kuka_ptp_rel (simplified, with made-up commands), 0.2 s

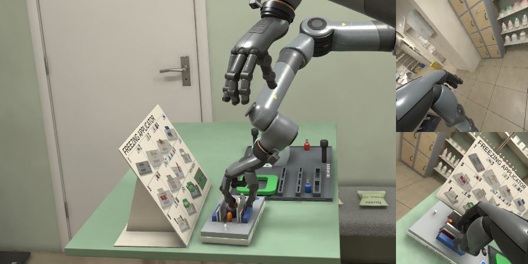R joints 93 31 -104 77 -120 61 -83, 620 -17 79, 2 -3 -100, 96 -28 3, 30, tips 17 24 124, 26 70 125, 6 70 124, -13 40 65. L joints 101 82 -72 83 -106 97 -117, 602 337 463, 0 0 -100, -71 -70 0, 96, tips 17 13 122, 29 -106 123, 6 -107 125, -18 -107 121. Torso joints 759. Camera 682 1517 748, 2 -96 -29, -100 0 -7

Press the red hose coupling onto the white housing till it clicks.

R: GRIP(30.2)
R: SET_ring({ring_x 0.4, ring_y 0.2, ring_z 1.7})
